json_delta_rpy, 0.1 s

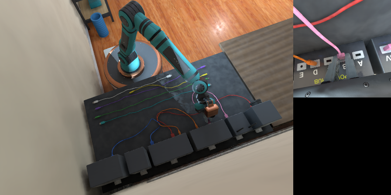R 704 590 52, 71 27 -65, -35 94 0, 15. Camera 1003 342 1133, -38 -11 -92, -3 99 -11

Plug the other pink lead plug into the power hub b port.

{"arm": {"position": {"x": 1.5, "y": 1.1, "z": 0.3}, "grip": 0.00}}
